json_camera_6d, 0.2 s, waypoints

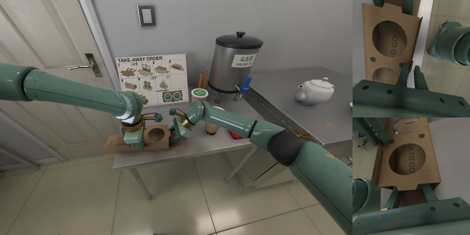R -38 103 572, -65 63 42, -20 -68 71, 48. L -142 112 483, 1 71 70, 6 70 -71, 16. Base. Camera 488, 0 -72 -69
{"right": {"position": [-0.038, 0.103, 0.572], "rotation": [-0.732, -0.374, -0.570, -0.203, -0.679, 0.706], "gripper": 0.048}, "left": {"position": [-0.142, 0.112, 0.483], "rotation": [0.998, -0.046, 0.040, 0.061, 0.701, -0.710], "gripper": 0.016}, "base": [0.000, 0.000, 0.000]}

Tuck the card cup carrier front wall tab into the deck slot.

{"right": {"position": [-0.037, 0.106, 0.575], "rotation": [-0.737, -0.371, -0.565, -0.200, -0.679, 0.706], "gripper": 0.048}, "left": {"position": [-0.131, 0.108, 0.489], "rotation": [0.993, 0.031, 0.112, 0.060, 0.687, -0.724], "gripper": 0.035}, "base": [0.000, 0.000, 0.000]}
